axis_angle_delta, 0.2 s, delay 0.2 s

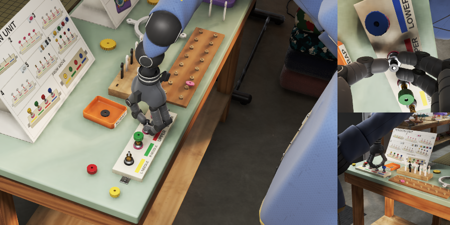R 568 110 904, 0 0 -100, -99 16 0, 11, tips 0 -19 159, 15 15 161, -15 15 160. Base. Camera -86 1071 2071, 37 -62 -69, -82 -56 6

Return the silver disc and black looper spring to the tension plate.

position: 0.0 0.0 -1.0; gripper: 0.0; thumb: 0.0 0.5 -0.3; index: 0.0 -0.4 -0.2; middle: 0.0 -0.4 -0.2
base: 0.0 0.0 0.0
